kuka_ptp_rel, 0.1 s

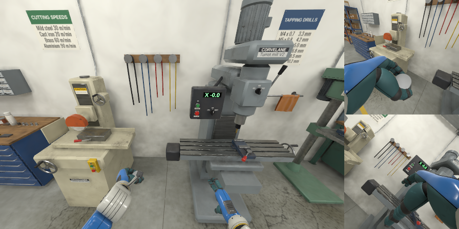R joints -23 28 -19 132 -23 -29 42, 463 -192 1180, 64 7 -76, 76 9 64, 96, tips 15 -12 123, 21 106 124, 4 106 125. L joints 4 27 -25 135 -13 -86 104, 518 170 1241, 58 -40 -71, -57 -82 0, 43, tips 15 -17 124, 21 -73 125, 4 -76 125. Torso joints 931. Base. Head 0 26. Camera 148 -1 1753, 90 0 -44, 0 -100 0

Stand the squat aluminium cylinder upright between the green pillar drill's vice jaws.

R: PTP_REL {A1 0.13, A2 0.00, A3 -0.03, A4 -0.09, A5 0.04, A6 -0.07, A7 -0.01}
L: PTP_REL {A1 0.06, A2 -0.01, A3 0.04, A4 -0.14, A5 0.08, A6 0.06, A7 -0.01}
L: GRIP(27.9)
SET_base({forward 0.9, left -0.1, turn_left 0.01})
